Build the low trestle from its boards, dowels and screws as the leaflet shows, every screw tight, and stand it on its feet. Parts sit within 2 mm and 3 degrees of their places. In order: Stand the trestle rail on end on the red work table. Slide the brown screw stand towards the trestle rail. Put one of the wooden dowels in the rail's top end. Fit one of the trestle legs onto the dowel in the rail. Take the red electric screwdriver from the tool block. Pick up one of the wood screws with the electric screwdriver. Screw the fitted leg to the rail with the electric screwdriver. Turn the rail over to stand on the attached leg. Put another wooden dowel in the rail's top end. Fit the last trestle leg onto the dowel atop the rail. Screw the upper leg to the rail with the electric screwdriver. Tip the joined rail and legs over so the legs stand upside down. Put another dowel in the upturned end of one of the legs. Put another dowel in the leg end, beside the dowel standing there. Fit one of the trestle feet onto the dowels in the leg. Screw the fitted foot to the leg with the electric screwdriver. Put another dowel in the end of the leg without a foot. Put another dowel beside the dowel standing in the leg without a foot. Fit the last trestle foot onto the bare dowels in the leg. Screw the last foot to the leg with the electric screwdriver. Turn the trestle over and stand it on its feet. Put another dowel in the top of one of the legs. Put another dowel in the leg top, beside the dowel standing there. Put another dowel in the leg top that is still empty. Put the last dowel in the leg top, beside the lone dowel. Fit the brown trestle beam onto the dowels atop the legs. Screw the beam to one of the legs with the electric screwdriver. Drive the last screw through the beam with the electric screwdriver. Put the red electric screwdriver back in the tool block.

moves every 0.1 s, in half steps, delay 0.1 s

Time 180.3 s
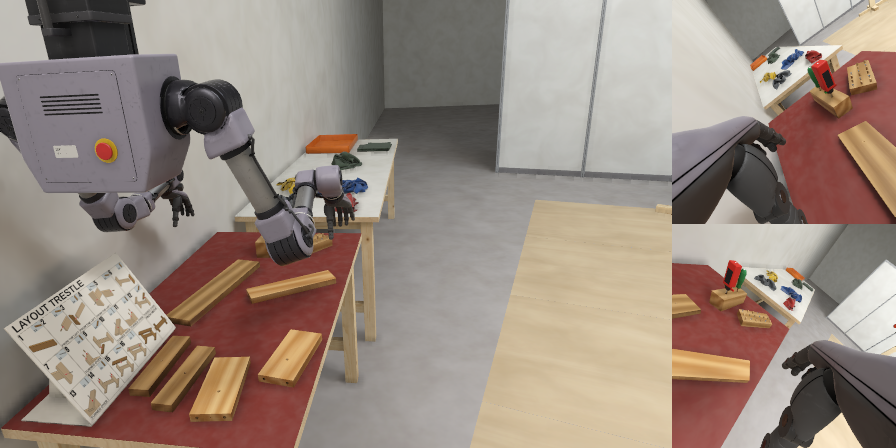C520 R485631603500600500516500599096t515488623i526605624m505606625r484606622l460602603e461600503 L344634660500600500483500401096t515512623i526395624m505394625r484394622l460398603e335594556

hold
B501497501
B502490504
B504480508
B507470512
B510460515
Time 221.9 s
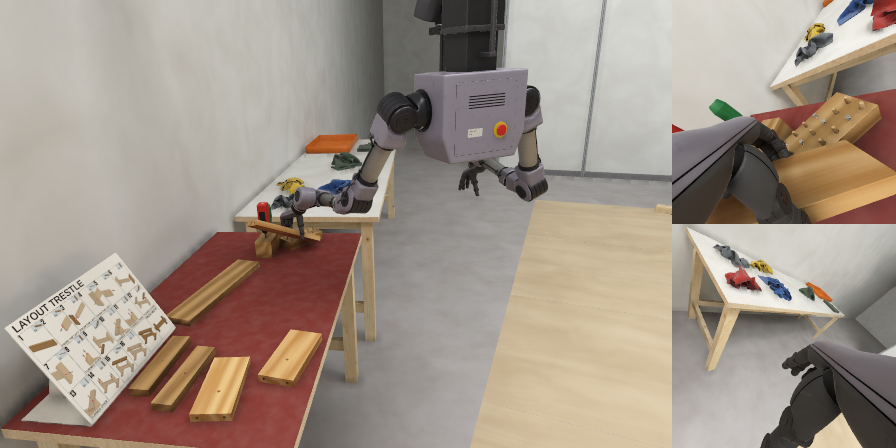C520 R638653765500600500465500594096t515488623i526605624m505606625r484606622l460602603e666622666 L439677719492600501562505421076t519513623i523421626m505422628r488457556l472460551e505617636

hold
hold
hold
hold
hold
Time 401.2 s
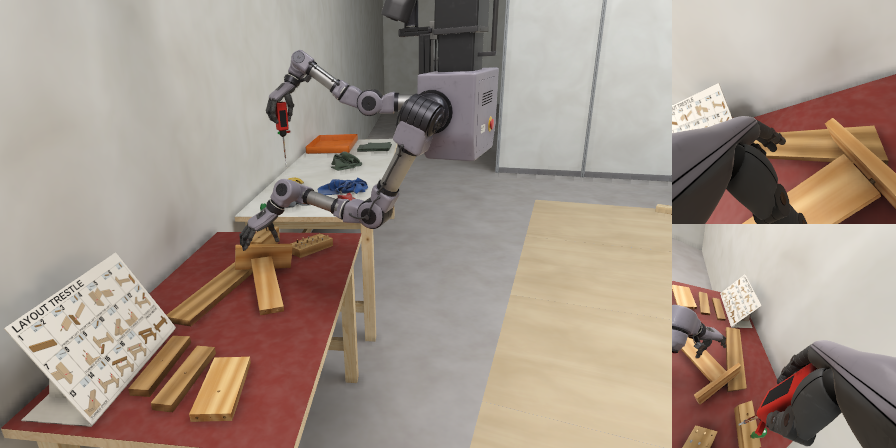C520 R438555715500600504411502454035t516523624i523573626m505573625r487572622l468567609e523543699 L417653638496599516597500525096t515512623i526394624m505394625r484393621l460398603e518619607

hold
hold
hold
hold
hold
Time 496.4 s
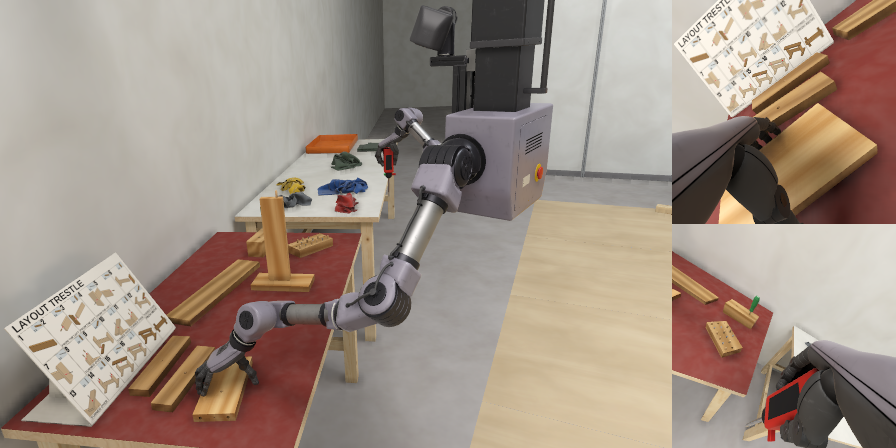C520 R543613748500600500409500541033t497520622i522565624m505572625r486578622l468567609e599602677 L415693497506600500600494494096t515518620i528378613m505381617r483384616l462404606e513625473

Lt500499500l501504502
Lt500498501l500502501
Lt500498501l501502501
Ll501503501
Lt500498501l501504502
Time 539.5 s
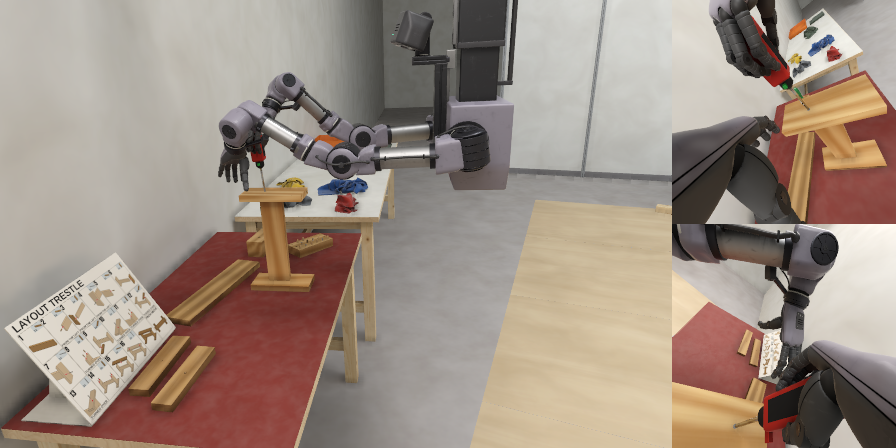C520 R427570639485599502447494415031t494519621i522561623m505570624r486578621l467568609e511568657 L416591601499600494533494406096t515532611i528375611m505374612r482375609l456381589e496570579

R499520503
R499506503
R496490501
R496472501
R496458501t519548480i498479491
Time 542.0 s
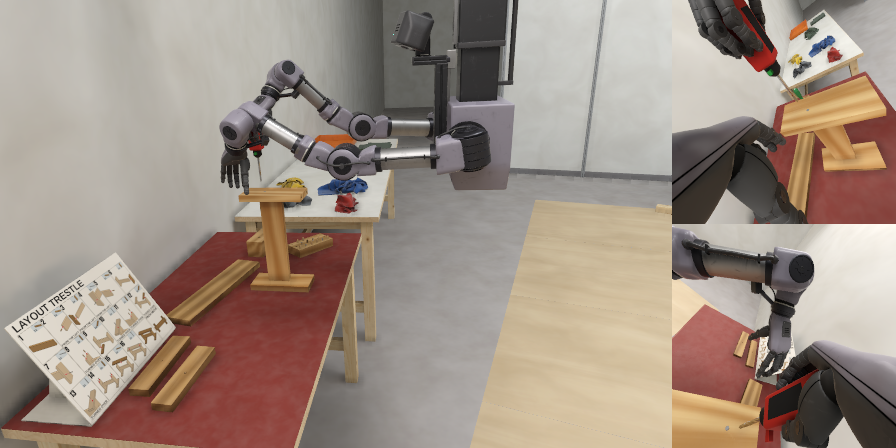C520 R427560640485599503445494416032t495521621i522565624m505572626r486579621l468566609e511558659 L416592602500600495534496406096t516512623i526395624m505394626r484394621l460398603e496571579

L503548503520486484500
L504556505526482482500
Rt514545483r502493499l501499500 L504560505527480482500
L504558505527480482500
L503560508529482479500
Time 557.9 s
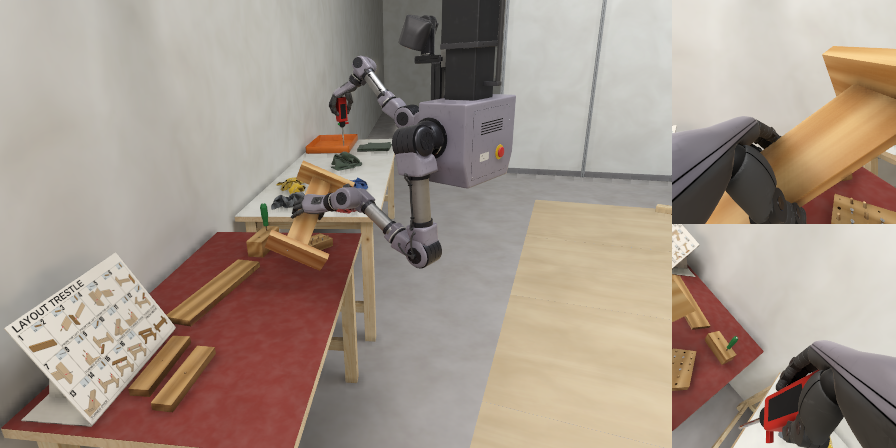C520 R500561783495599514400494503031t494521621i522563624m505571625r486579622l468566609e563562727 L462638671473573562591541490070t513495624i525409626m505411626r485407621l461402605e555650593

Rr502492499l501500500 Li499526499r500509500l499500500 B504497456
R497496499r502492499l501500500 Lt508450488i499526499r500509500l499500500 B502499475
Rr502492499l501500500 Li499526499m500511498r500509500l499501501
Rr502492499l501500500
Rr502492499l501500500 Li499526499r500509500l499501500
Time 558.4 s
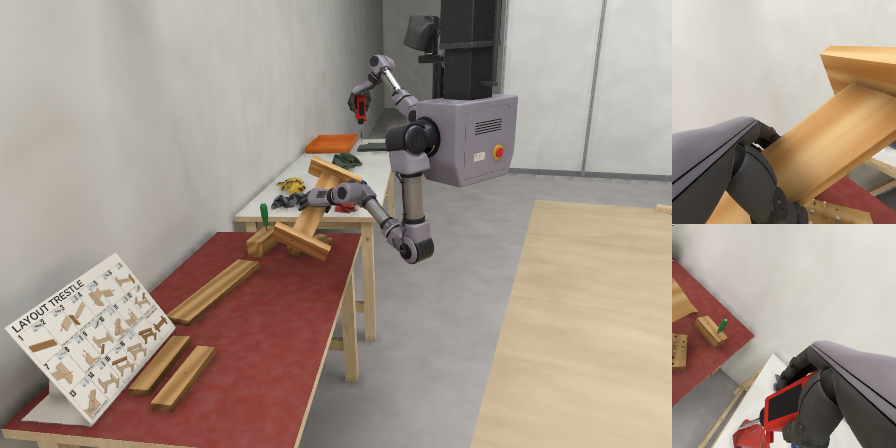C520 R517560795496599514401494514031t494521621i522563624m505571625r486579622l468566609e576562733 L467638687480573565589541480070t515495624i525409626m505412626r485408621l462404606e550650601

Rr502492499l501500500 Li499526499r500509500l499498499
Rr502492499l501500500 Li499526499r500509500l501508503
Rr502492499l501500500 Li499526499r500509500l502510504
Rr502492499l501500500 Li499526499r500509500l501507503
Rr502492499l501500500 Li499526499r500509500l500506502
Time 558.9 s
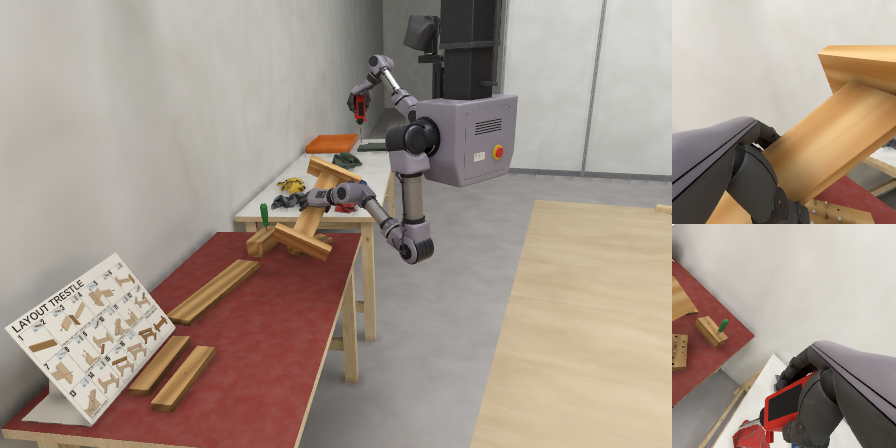C520 R517560794496599514401494514031t494521621i522563624m505571625r486579622l468566609e576562733 L467638687480573565589541481070t517495624i525409626m505412625r485409621l462407608e550650600

Rr502492499l501500500 Lt502449488i499526499r500508500l499500500
Rr502492499l501500500 Li499526499r500508500l499500500
Rr502492499l501500500 Li499526499r500508500l499499500
Rr502492499l501500500 Li499526499m500510499r500508500l499501500
Rr502492499l501500500 L497496499i499526499r500508500l499502501
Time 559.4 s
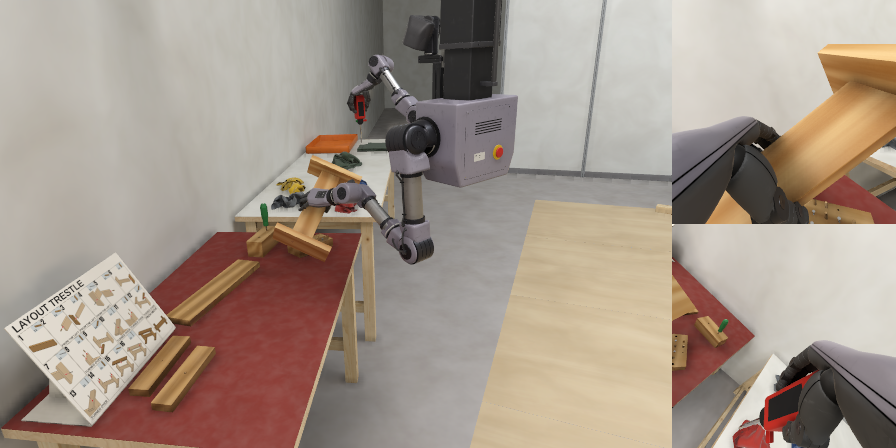C520 R517560794496599514401494514031t494521621i522563624m505571625r486579622l468566609e576562733 L467638687480573565589541481070t516495624i525409626m505412625r485409621l462405607e550650600

Rr502492499l501500500 L492500490498494505500i499526499r500508500l500502501
Rr502492499l501500500 L481506477493488511500i499526499r500508500l499502501
Rr502492499l501500500 L474514463490482519500i499526499r500508500l499501500
Rt517546483r502492499l501500500 L468516452487478524500i499526499r500508500l499501500
Rr502492499l501500500 L471518442487476528500i499526499r500508500l499502501
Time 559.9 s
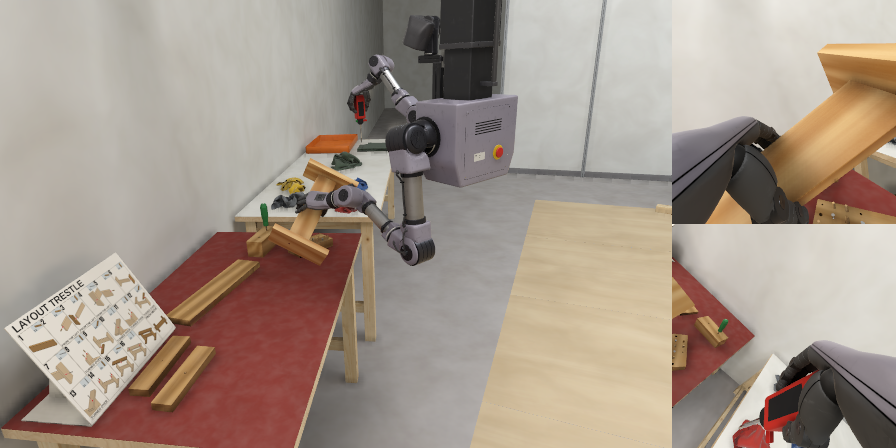C520 R517560795496599514401494514031t494521621i522563624m505571625r486579622l468566609e576562733 L462640681468574559586548487070t516495624i525409626m505412625r485409622l462405607e551649597

Rr502492499l501500500 L476516439487476530500i499526499r500508500l499503501
Ri498477489r502492499l501500500 L485516433488478532500i499526499r500508500l499502501
Rm500482492r502492499l501500500 L491514429490482531500i499526499r500508500l499500500
Rr502492499l501500500 L496514425491484533500t503449488i499526499r500508500l499499499
Rr502492499l501500500 L499514422491484535500i499526499r500508500l499501500
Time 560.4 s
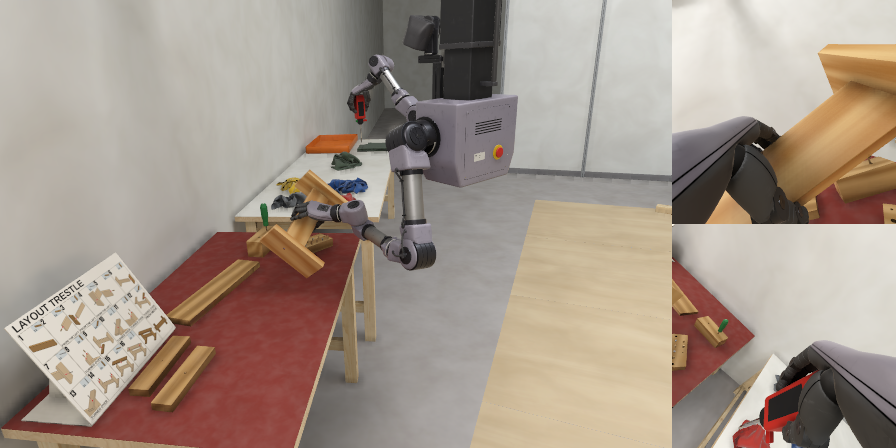C520 R517560795496599514401494514031t494520621i522563623m505571625r486579622l468566609e576562733 L457645663438566543572569496070t515495624i525409626m505412625r485409621l462405607e547645577

Rr502492499l501500500 L504514422492484537500i499526499r500508500l499502501
Rr502492499l501500500 L506516421492486537500i499526499r500508500l499503501
Rr502492499l501500500 L507520419494488536500i499526499r500508500l499502501
Rr502492499l501500500 L506522417494488536500i499526499r500508500l499500500
Rr502492499l501500500 L506524417495488538500i499526499r500508500l498499499
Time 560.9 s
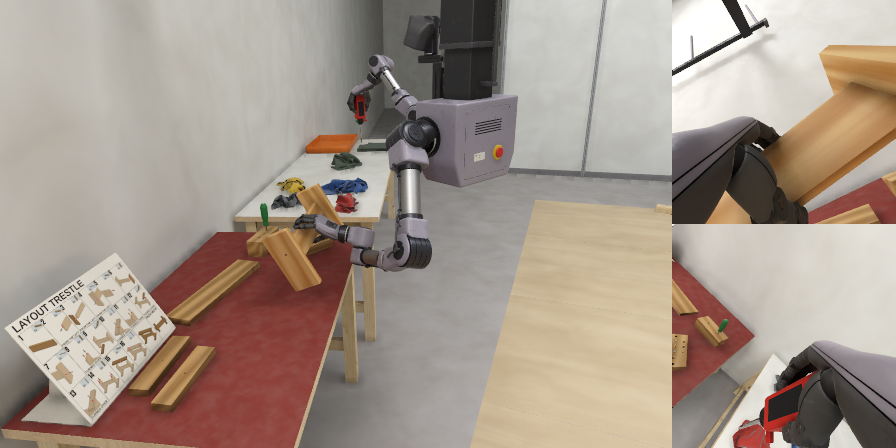C520 R517560795496599514401494514031t494520621i522563623m505571625r486578622l468566609e576562733 L458649642415544530546589498070t515495624i525409626m505412625r485409621l462405607e540633556

Rr502492499l501500500 L505524420496488537500i499526499r500508500l499500500
Rr502492499l501500500 L506528421496488537500i499526499r500508500l499502501
Rr502492499l501500500 L506532423498488537500i499526499r500508500l499502501
Rr502492499l501500500 L507534430500488534500i499526499r500508500l499501500
Rr502492499l501500500 L505532443500490530500i499526499r500508500l499501500
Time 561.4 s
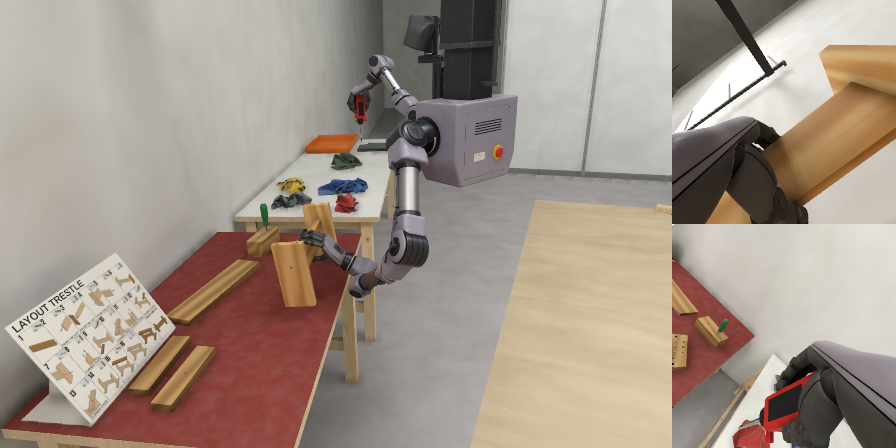C520 R517560795496599514401494514031t494520621i522563623m505571625r486578622l468566609e576562733 L460656622403514521514599499070t515495624i525409626m505412625r485409621l462405607e537629551

Rm500483493r502492499l501500500 L501522461501492521500i499526499r500508500l499501500
Rr502492499l501500500 L499516475500494513500i499526499r500508500l499502501
Rr502492499l501500500 Li500526499m500509499r500508500l499502501
Rr502492499l501500500 L499500496i500526499r500508500l499501501
Rr502492499l501500500 L497496499500498500500i500526499r500508500l499501500
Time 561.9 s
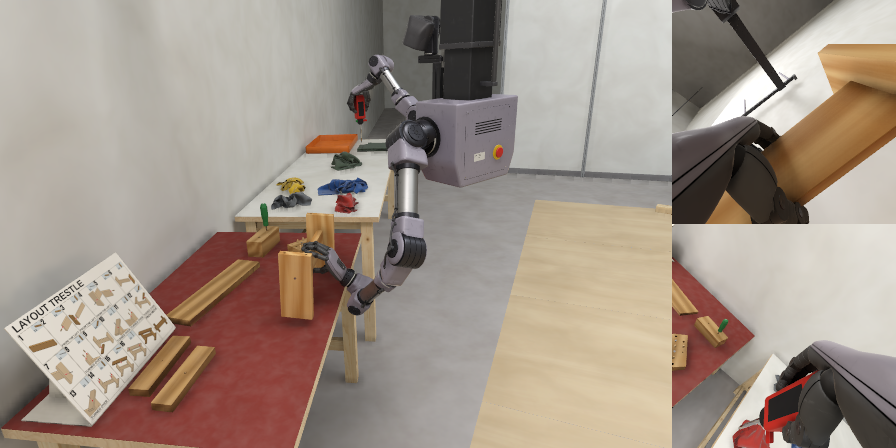C520 R517560795496599514401494514031t494520621i522563623m505571625r486578622l468566609e576562733 L460660614402500518500600499070t516495624i525409626m505413626r485409621l462405607e536632554

Rr502492499l501500500 Li500526499r500508500l499501500
Rr502492499l501500500 Lt502449488i500526499r500508500l499501501
Rr502492499l501500500 Li500526499r500508500l499502501
Rt518546484r502492499l501500500 Li500526499r500508500l499501500
Rr502492499l501500500 Li500526499r500508500l498499499
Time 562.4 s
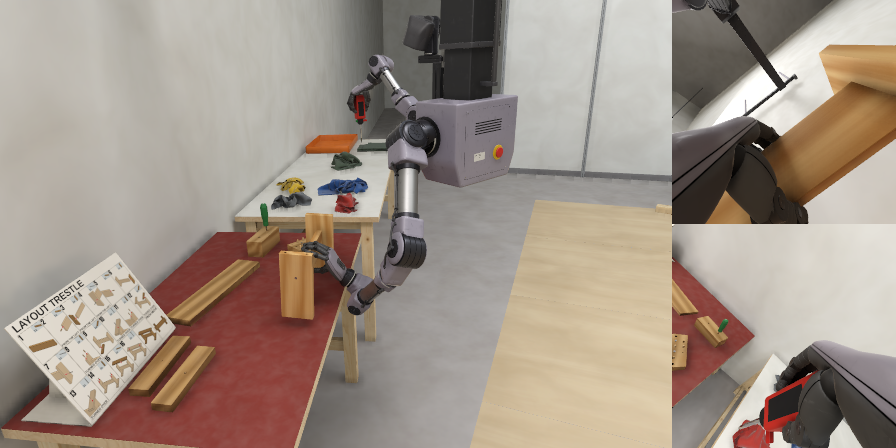C520 R517560795496599514401494514031t494520621i522563623m505571625r486578622l468566609e576562733 L460660614401500517500600499070t515495624i525409626m505413626r485409621l462405607e536632554

Rr502492499l501501500 L498498501i500526499r500508500l499501500
Rt517547483r502493499l501501500 L498502501499498498500i500525499r500508500l499502501
Rr502493499l501500500 L496508499497498497500i500525499r500508500l499502501
Rr502493499l501500500 L494514500496498495500i500525499r500508500l499501500
Rr502492499l502500500 L494518500494498496500i500526499r500508500l498500500
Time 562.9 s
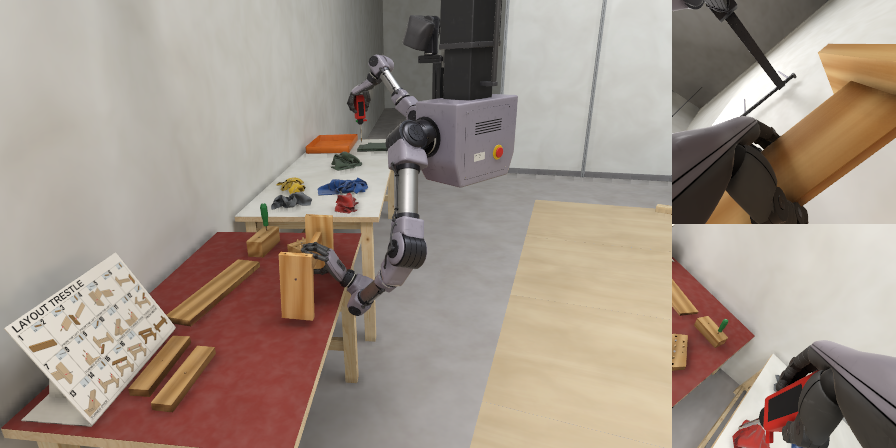C520 R517560795496599514401494514031t494520621i522563623m505571625r486578622l468566609e576562733 L460662614401502516501600498069t515495624i525409626m505413626r485409621l462405607e537632555

Rr502492499l501500500 L494522500496498495500i500525499r500508500l498501500
Rr502492499l502500500 L496524501i500525499r500508500l498501500
Rr502492499l502500500 L498518501499500496500i500525499r500508500l498499499
Rr502492499l502500500 L498512501i500526499r500508500l500507503
Rr502492499l502500500 L497508499i500526499r500508500l500507503
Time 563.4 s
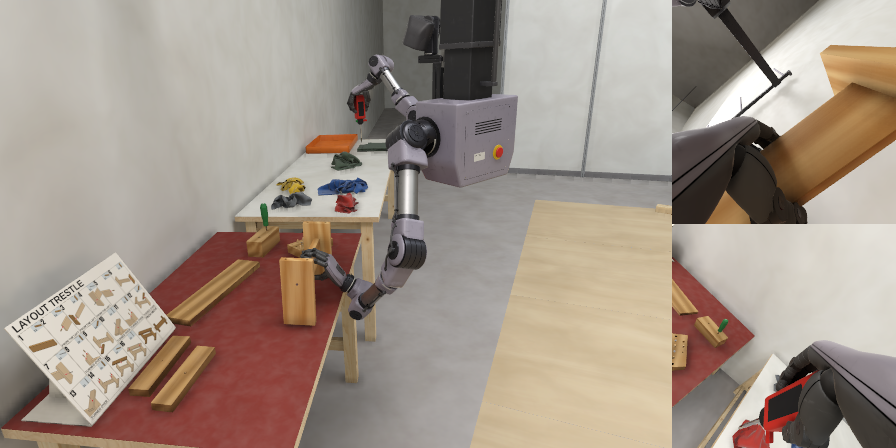C520 R517560795496599514401494514031t494520621i522563623m505571625r486578622l468566609e576562733 L459667614401505515504600496069t514495624i525409626m505413626r485409621l462404606e537634557

Rr502492499l502500500 Li500526499r500508500l501509503
Rr502492499l502500500 Li500526499r500508500l499501500
Rr502492499l502500500 Li500526499r500508500l499500500
Rr502492499l502500500 Li500526499r500508500l500506502
Rr502492499l502500500 Li500527499r500508500l500508503
Rr502492499l502500500 L500498500500500500500i500526499r500508500l498499499
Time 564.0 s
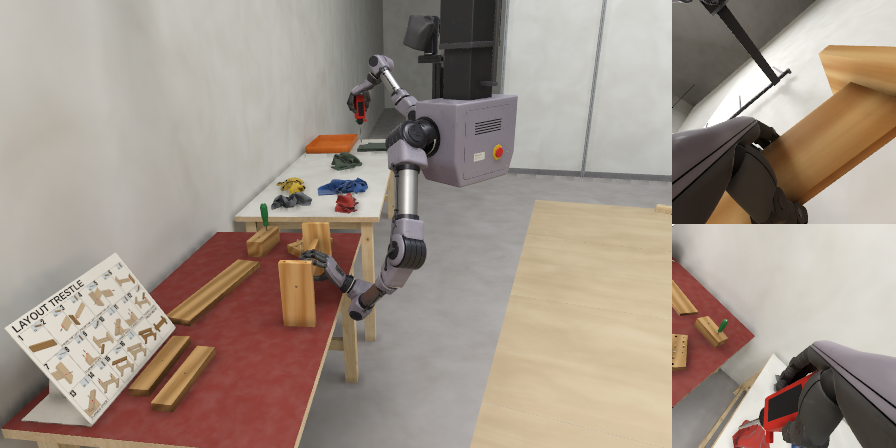C520 R517560795496599514401494514031t494520621i522563623m505571625r486578622l468566609e576562733 L459668614401506515505600496069t515495624i525409625m505413626r485409621l462405607e537634558

Rr502492499l502500500 Li500526499r500508500l500506502
Rr502492499l502500500 Li500526499r500508500l499502501
Rr502492499l502500500 Lt504450488i500526499r499508500l500506502
Rr502492499l502500500 L500498500500500500500i500526499r499508500l499503501
Rr502492499l502500500 Li500526499r499508500l498499499
Rr502492499l502500500 Li500526499r499508500l500506502
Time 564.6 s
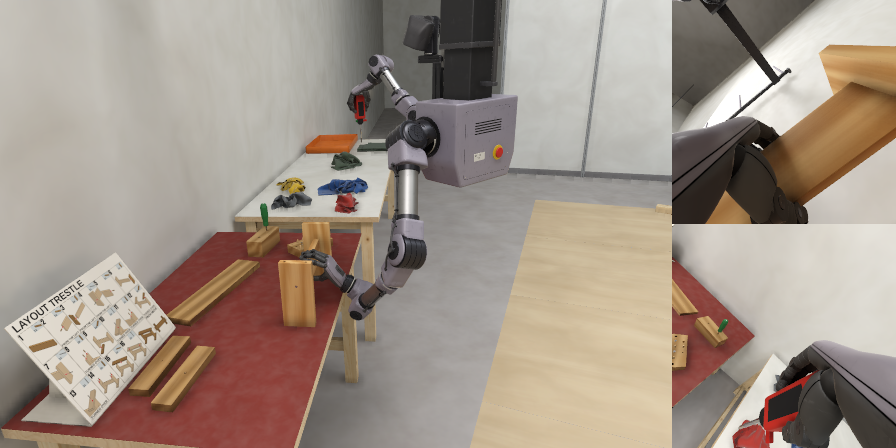C520 R517560795496599514401494514032t494520621i522563623m505571625r486578622l468566610e576562733 L459668614401506515506600497069t515495624i525409626m505413626r485409621l462405607e537634557

Rr502492499l502500500 Li500526499r499508500l500506502
Rr502492499l502501500 Lt503452489i499525499r499508500l499504502
Rr502492499l502501500 L500500500t501476499i500512501m500504500r500504500l500502501
Rr502492499l502500500 Lt500499500i500500501m500500501r500499500l500499500
Rr502492499l502500500 Lt500501500i500499500m500499500l500498499
Rr502492499l502500500 Lr500499500l500499500
Rr502492499l502500500 Lt500499500i500501500m500499499r500499500
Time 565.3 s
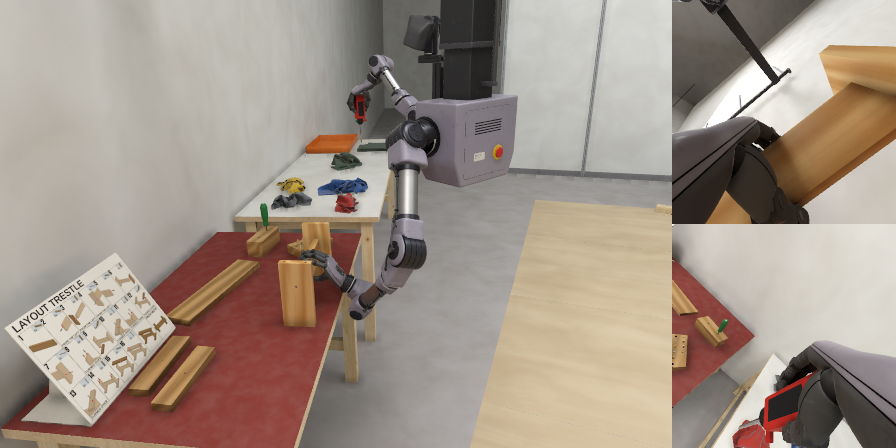C520 R517560795496599514401494514032t494520621i522563623m505571625r486578622l468566610e576562733 L459668614401506515506600496074t515498624i525407626m505412626r485408621l462404606e537634557

Rr502492499l502500500 Lt500499500i500499500m500498500r500498500l500499500
Rr502492499l502500500 Lt500504500i500495501m500495500r500495500l499497499
Rr502492499l502500500 Lt500509500i501492500m500491500r499492500
Rr502492499l502500500 Lt500510500i501490498m500489499r499491500l499497498
Rr502492499l502500500 Lt500506500i501492497r499493500l500499499
Rr502492499l502500500 Lm500497499r500497500
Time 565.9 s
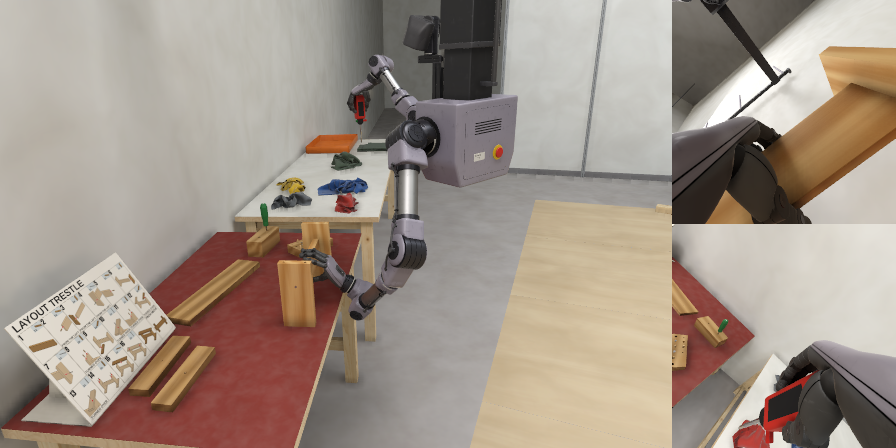C520 R517560795496599514401494514032t494520621i522563623m505571625r486578622l468566610e576562733 L459668613401506515506600496092t515506624i526396625m505402626r484399622l461401605e537634557

Rr502492499l502500500 Lt500499500i500499500r500501500l501503502
Rr502492499l502500500 Li500503501m500501500
Rr502492499l502500500 Lr500502500l500501501
Rr502492499l502500500 Li500503501r500502500
Rr502492499l502500500 Li500502501
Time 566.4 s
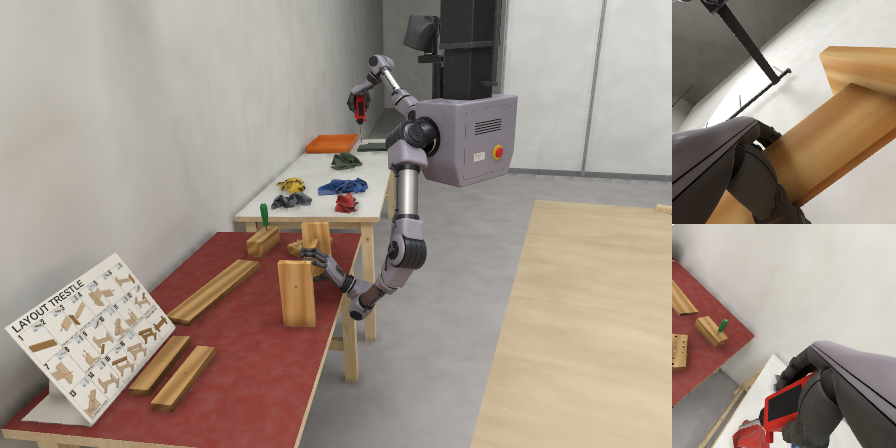C520 R517560795496599514401494514032t494520621i522563623m505571625r486578622l468566610e576562733 L459668613401506515506600496095t515507624i526395624m505399625r484398622l461403606e537634557

Rr502492499l502500500 Li500503501
Rr502492499l502500500 Li500503501
Rr502492499l502500500 L508500499499500503500t500503500i500499500m500496501r500497500l499497498
Rr502492499l502500500 L525502498497500503500t500505499i500497499m500494500r499494500l499496498
Rr502492499l502500500 L543502495l499496498
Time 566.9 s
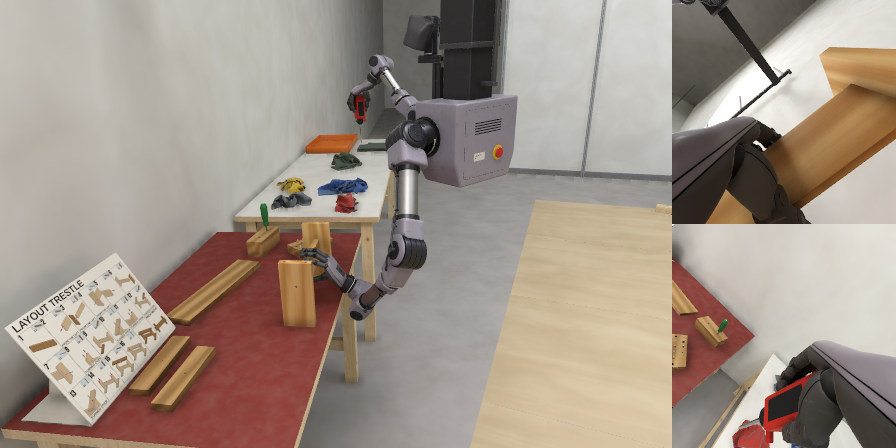C520 R517560795496599514401494514032t494520621i522563623m505571625r486578622l468566610e576562733 L460668613401505515505600496096t515509624i526396625m505397625r484397622l461402605e537634557

Rr502492499l502500500 L559500492m500498500
Rr502492499l502500500 L564498490
Rr502492499l502500500 L557496492
Rr502492499l502500500 L545496495
Rr502492499l502500500 L528498496
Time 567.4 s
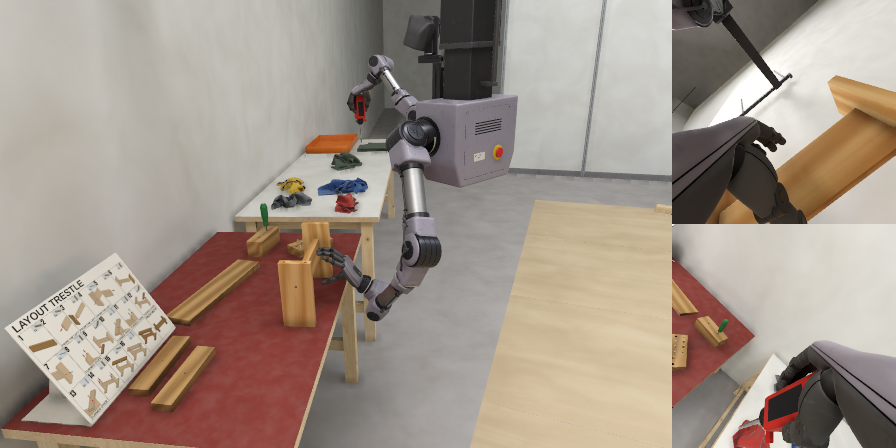C520 R517560795496599514401494514032t494520621i522563623m505571625r486578622l468566610e576562733 L474668611401505515505600495096t515512623i526394624m505394625r484393622l460398603e547632555

Rr502492499l502500500 L515500499
Rr502492499l502500500 L504500501
Rr502492499l502500500
Rr502492499l502500500
Rr502492499l502500500
Rr502492499l502500500
Rr502492499l502500500 Lr501511501l500502501
Rr502492499l502500500 Lr504542494l505524506
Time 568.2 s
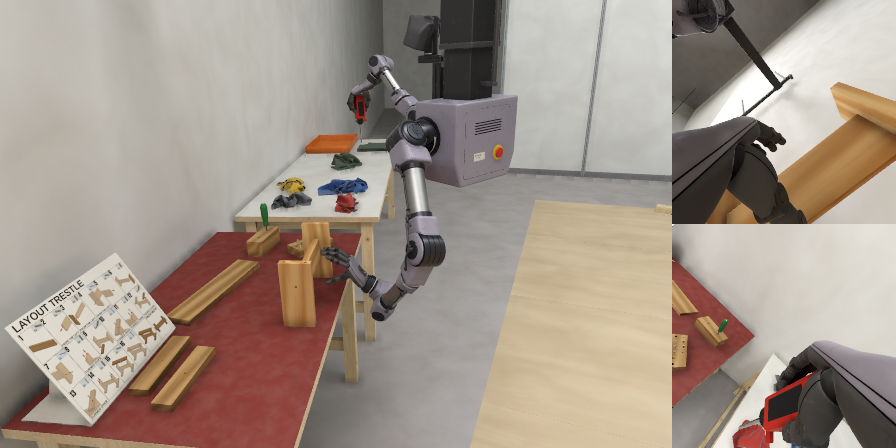C520 R517560795496599514401494514032t494520621i522563623m505571625r486578622l468566610e576562733 L477668611401505515504600495096t515512623i526394624m505394625r484393622l460398603e550632554

Rr502492499l502500500 Lr505563467l511553495
Rr502492499l502500500 Lr503550448l512559467
Rr502492499l502500500 Lr501522457l507537454
Rr502492499l502500500 Lr500503478l501509467
Rr502492499l502500500 Lr500500492l499498486
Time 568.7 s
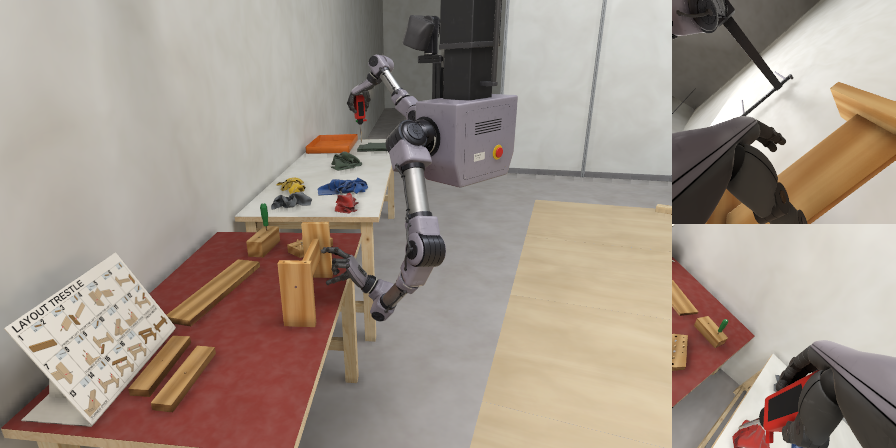C520 R517560795496599514401494514032t494520621i522563623m505571625r486578622l468566610e576562733 L477668611401505515504600495096t515512623i526394624m505394625r489461574l474464576e550632554

Rr502492499l502500500 Li500502501r500499496l500499494
Rr502492499l502500500 L500486506499500498500t500497501i499507501m500504500
Rr502492499l502500500 L500468517498500494500t500493501i499511501m500507500
Rr502492499l502500500 L497442533498502490500t500490501i499511500m500510500
Rr502492499l502500500 L497422544497502486500t500489501i499510500m500510500
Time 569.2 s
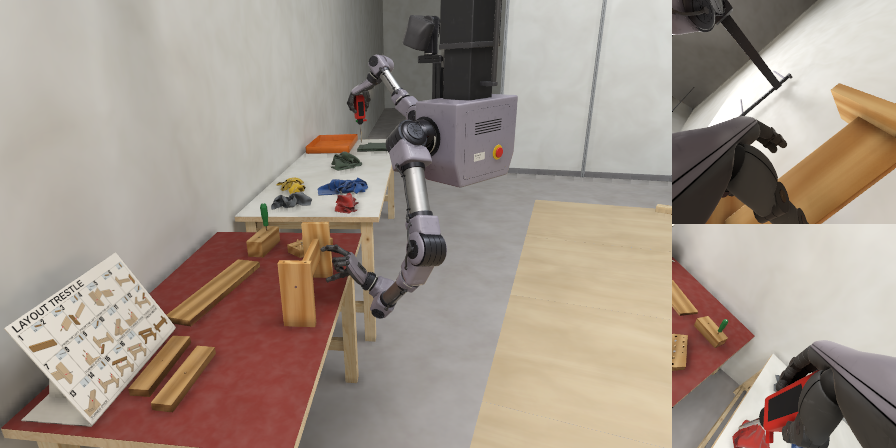C520 R517560795496599514401494514032t494520621i522563623m505571625r486578622l468566610e576562733 L477665612401507515506600495094t515509624i525402626m505398625r489460566l473463560e550630553

Rr502492499l502500500 L494408553496502484500t500490500i499510500m500511500
Rr502492499l502500500 L491404558496504482500t500490500i499510500m500511500
Rr502492499l502500500 L486402560496504482500t500489500i499510500m500511500
Rr502492499l502500500 L477404561496504482500t500489500i499510500m500510500
Rr502492499l502500500 L470410564496504484500t500490500i499511500m500510500
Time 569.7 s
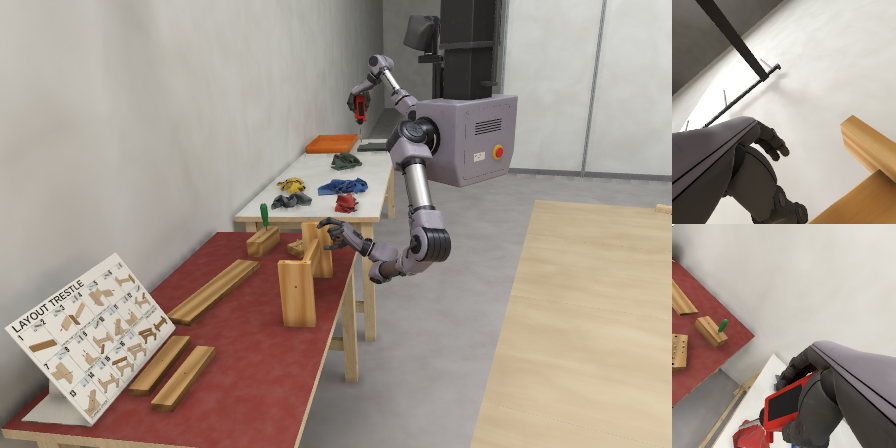C520 R517560795496599514401494514032t494520621i522563623m505571625r486578622l468566610e576562733 L475643626404522516521597491060t515492625i524419626m505415625r489460566l473463560e551624546

Rr502492499l502500500 L462414567498504484500t500490500i499511500m500511500
Rr502492499l502500500 L456420573498504484500t500490500i499511500m500511500
Rr502492499l503500500 L454430578496504482500t500490500i499506500m500511500
Rr502492499l503500500 L455446586496504482500t500490500i499505500m500505500
Rr502492499l503500500 L455466595495504481500t500496500m500506500
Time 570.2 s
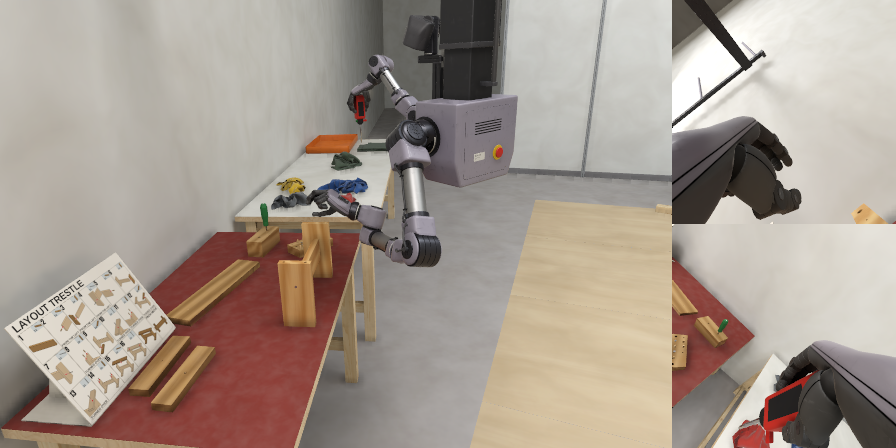C520 R517560794496599514401494514032t494520621i522563623m505571625r486578622l468566610e576562733 L465622644409538518536592487028t515476625i522435626m505432626r489460566l473463560e546633556

Rr502492499l503500500 L459492600494506477500t500495500
Rr502492499l503500500 L463514603493508475500t500494499i500504499m500504499
Rr502492499l503500500 L469540596490510472500t501483495i499509497m500508497r500500498l500500498
Rr502492499l503500500 L472560587487512469500t500499500i500499500m500501500r500500501l500499500
Rr502492499l503500500 L477574572486512467500i500497501m500498501r500500501l500500501
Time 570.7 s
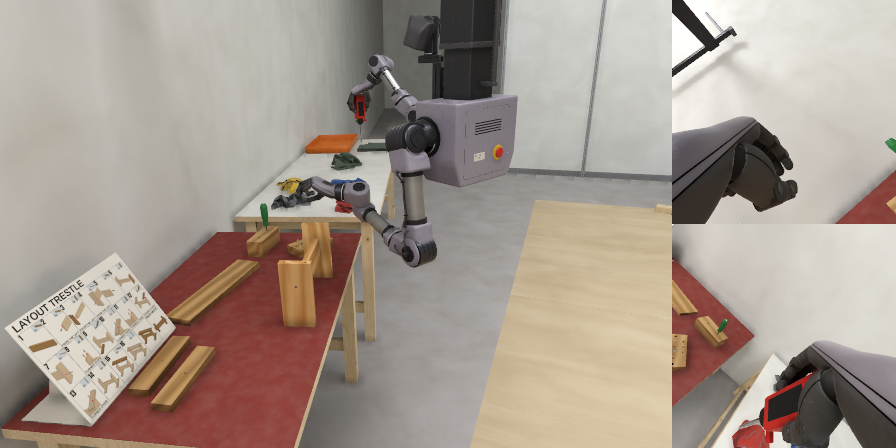C520 R517560795496599514401494514032t494520621i522563623m505571625r486578622l468566610e576562733 L456623668420557520554582479008t515464623i521442625m505440624r489460565l473463559e551649595

Rr502492499l503500500 L479580565483512466500r500500501l500500501
Rr502492499l503500500 L481582560483512466500
Rr502492499l503500500 L484580557483512466500i500499500
Rr502492499l503500500 L484576550482514468500
Rr502492499l503500500 L483576548482514468500
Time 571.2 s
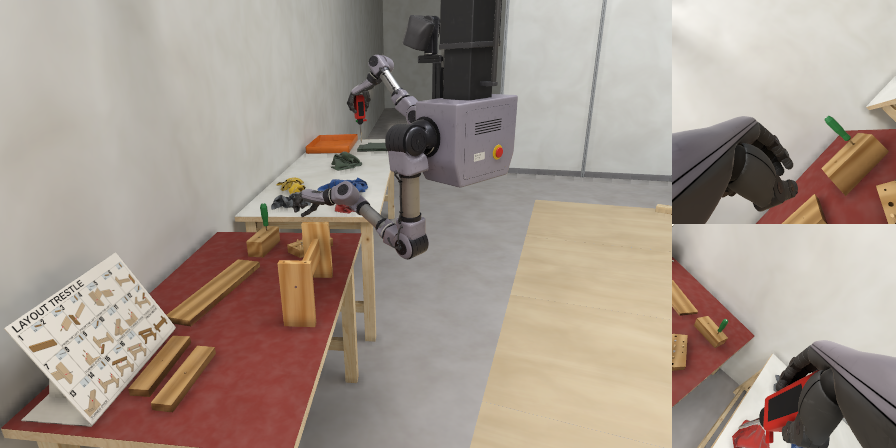C520 R517560795496599514401494514032t494520621i522563623m505571625r486578622l468566610e576562733 L451643685443580518571559462014t515468625i522438625m505438625r489460566l473462560e547650613

Rr502492499l503500499 L483574548481514466500
Rr502492499l503500499 L485570548481512466500
Rr502492499l503501500 L484568544482512468500
Rr502492499l502501500 L483570542482512468500
Rr502492499l503500500 L484564540485512471500
